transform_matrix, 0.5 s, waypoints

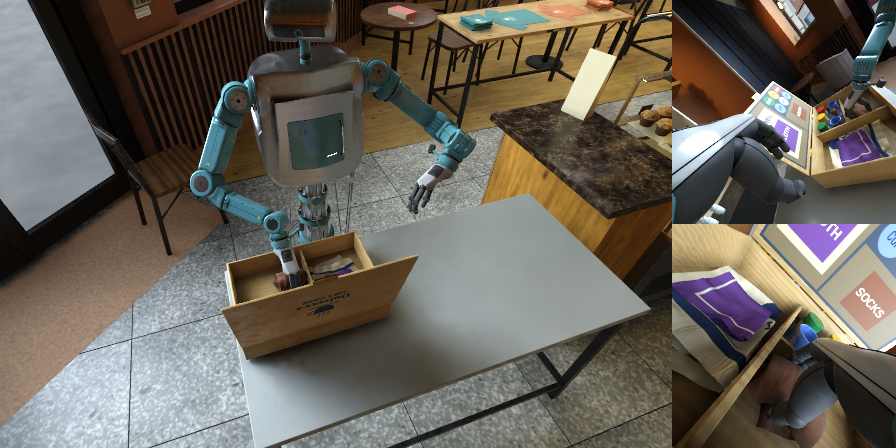R 426 -194 30, 0 0 -100, 100 0 0, 41, tips 15 19 124, 21 74 126, 4 75 125. L 507 208 332, 14 -27 -95, -45 84 -31, 45, tips 15 -17 124, 21 -77 125, 4 -77 125. Base. Camera 1297 -305 1162, -68 21 -70, 31 95 -2
right matrix: -0.003 1.000 -0.001 0.426 1.000 0.003 0.001 -0.194 0.001 -0.001 -1.000 0.030; gripper: 0.041; thumb: 0.015 0.019 0.124; index: 0.021 0.074 0.126; middle: 0.004 0.075 0.125
left matrix: -0.883 -0.446 0.143 0.507 -0.469 0.840 -0.273 0.208 0.002 -0.309 -0.951 0.332; gripper: 0.045; thumb: 0.015 -0.017 0.124; index: 0.021 -0.077 0.125; middle: 0.004 -0.077 0.125
base: 0.000 0.000 0.000

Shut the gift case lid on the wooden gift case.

right matrix: -0.004 1.000 0.000 0.426 1.000 0.004 0.001 -0.188 0.001 0.000 -1.000 0.030; gripper: 0.040; thumb: 0.015 0.020 0.124; index: 0.021 0.074 0.125; middle: 0.004 0.074 0.125
